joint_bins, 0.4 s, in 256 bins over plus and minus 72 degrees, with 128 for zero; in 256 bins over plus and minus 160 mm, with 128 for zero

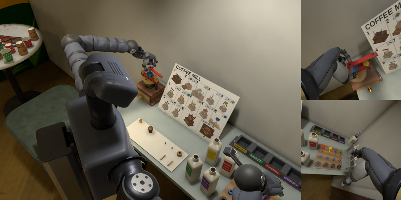R joints 72 84 -53 131 -106 80 -134, 440 -329 1140, 0 0 -100, 100 0 0, 96, tips 15 -12 123, 21 106 124, 4 106 125, -13 107 122, -28 104 102. L joints 30 102 -48 101 82 -35 35, 460 567 1018, 5 -10 -99, -93 -37 -1, 8, tips 18 -30 107, 19 -62 108, 6 -45 62, -10 -43 56, -22 -41 51. Torso joints 752. Base. Camera -23 -544 1939, 28 66 -70, 91 -41 -1

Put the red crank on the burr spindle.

128 128 128 128 128 128 128 255 128 128 128 128 128 128 128 128 128 128 128 128 128 128 128 127 127 125 124 131 132 122 0 128 128 128 128 128 128 128 128 128 128 128 128 128 128 128 128 128 128 128
